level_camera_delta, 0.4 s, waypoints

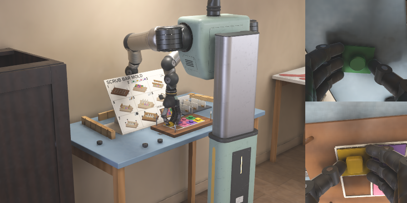R 91 758 2188, -1 100 0, 74 1 67, 28, tips 0 -24 145, 23 23 147, 0 22 147, -23 22 147. L -125 778 2466, 0 100 0, -36 0 93, 34, tips 0 26 145, 23 -26 147, 0 -26 146, -23 -25 146. Base. Camera 1638, 0 28 96, 100 1 0

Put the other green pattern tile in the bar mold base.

R500501500500500500507t500496500i500503500m500503500r500503500 L500502499500500500480t500494500i500500500m500507500r500507500 B500500500
